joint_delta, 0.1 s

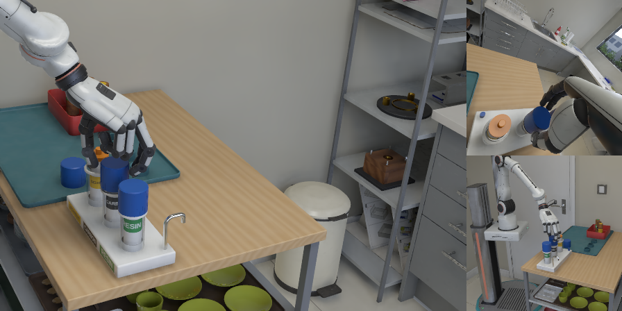R joints 27 -3 134 -53 24 60, 478 -252 180, 0 0 -100, 61 -79 0, 66, tips 21 23 176, 33 110 178, 9 110 178, -14 57 93, -30 56 84. Torso joints 556. Base. Camera -386 -1318 915, 67 58 -46, 68 -73 8

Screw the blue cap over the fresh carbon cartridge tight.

R501499502497498507499t500501500i500499500m500500500r500500500l500500499 B500500500
